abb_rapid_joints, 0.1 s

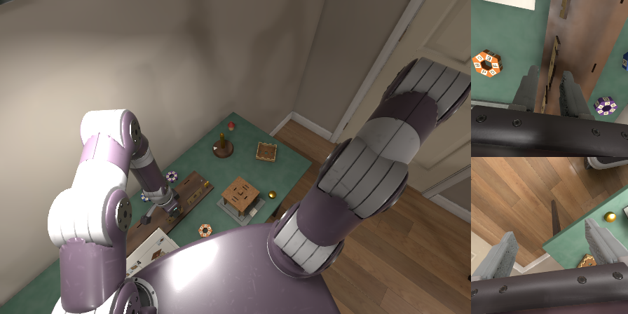R joints 63 24 34 98 0 23 -63, 226 -507 1050, 0 0 -100, 0 100 0, 94. L joints -16 60 15 110 0 -4 -46, 366 103 906, 0 0 -100, 88 48 0, 32. Torso joints 889. Base. Camera 8 -26 1751, 51 -18 -84, -34 -94 0
T_ROB_R: MoveAbsJ [62.6,24.4,34.3,98.2,0.0,23.2,-62.5], vmax, fine, tool0;
T_ROB_R: g_MoveTo 94.0;
T_ROB_L: MoveAbsJ [-15.6,59.6,14.5,109.9,-0.1,-4.4,-45.7], vmax, fine, tool0;
T_ROB_L: g_MoveTo 32.0;
Set_torso [889.1];
Set_base [0.0,0.0,0.0];

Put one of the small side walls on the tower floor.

T_ROB_L: MoveAbsJ [-15.6,59.6,14.7,110.0,-0.1,-5.0,-45.7], vmax, fine, tool0;
Set_base [0.1,0.0,0.0];
